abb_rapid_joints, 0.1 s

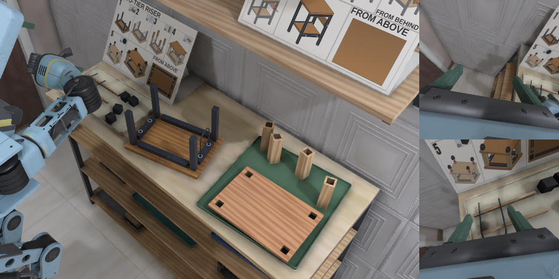R joints 123 -5 -101 80 -137 89 104, 620 66 57, 74 -18 -64, -24 -97 -1, 78. L joints 107 66 -53 120 58 -80 -132, 588 341 217, 77 0 -64, 0 -100 0, 110. Torso joints 320. Base. Camera -197 -1084 1158, 55 38 -74, 57 -82 1
T_ROB_R: MoveAbsJ [123.0,-5.0,-101.0,79.9,-137.3,89.4,104.2], vmax, fine, tool0;
T_ROB_R: g_MoveTo 77.6;
T_ROB_L: MoveAbsJ [107.4,66.0,-53.0,119.6,57.6,-80.1,-131.8], vmax, fine, tool0;
T_ROB_L: g_MoveTo 110.0;
Set_torso [319.6];
Set_base [0.0,0.0,0.0];

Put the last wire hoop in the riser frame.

T_ROB_R: MoveAbsJ [122.6,-4.9,-101.3,79.7,-137.5,89.1,104.2], vmax, fine, tool0;
Set_base [-0.1,-0.2,0.0];
